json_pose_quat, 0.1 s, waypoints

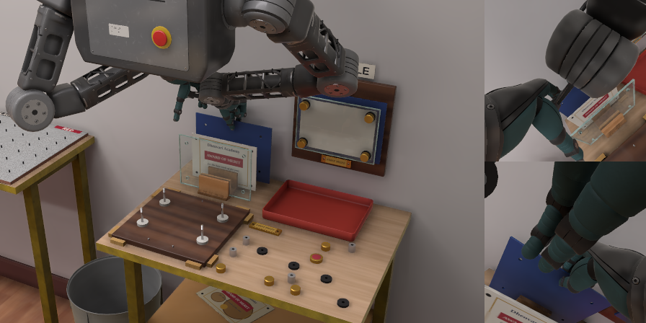R 400 4 179, 20 -3 -98, 98 -3 20, 0, tips 15 42 124, 24 54 125, 7 54 125, -10 42 57. L 278 82 259, -1 1 -100, -98 18 1, 96, tips 15 12 123, 23 -106 124, 6 -106 125, -10 -40 67. Base. Camera -1231 -764 1025, 80 36 -47, 42 -91 1
{"right": {"position": [0.400, 0.004, 0.179], "rotation": [0.081, 0.716, 0.690, 0.063], "gripper": 0.000, "thumb": [0.015, 0.042, 0.124], "index": [0.024, 0.054, 0.125], "middle": [0.007, 0.054, 0.125], "ring": [-0.010, 0.042, 0.057]}, "left": {"position": [0.278, 0.082, 0.259], "rotation": [0.000, -0.642, 0.767, 0.005], "gripper": 0.096, "thumb": [0.015, 0.012, 0.123], "index": [0.023, -0.106, 0.124], "middle": [0.006, -0.106, 0.125], "ring": [-0.010, -0.040, 0.067]}, "base": [0.000, 0.000, 0.000]}

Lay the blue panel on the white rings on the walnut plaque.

{"right": {"position": [0.400, 0.004, 0.181], "thumb": [0.021, 0.080, 0.100], "index": [0.019, 0.034, 0.115], "middle": [0.005, 0.034, 0.113]}, "left": {"gripper": 0.072, "thumb": [0.015, -0.006, 0.124], "index": [0.024, -0.090, 0.125], "middle": [0.006, -0.093, 0.125], "ring": [-0.010, -0.040, 0.066]}, "base": [0.000, 0.000, 0.001]}
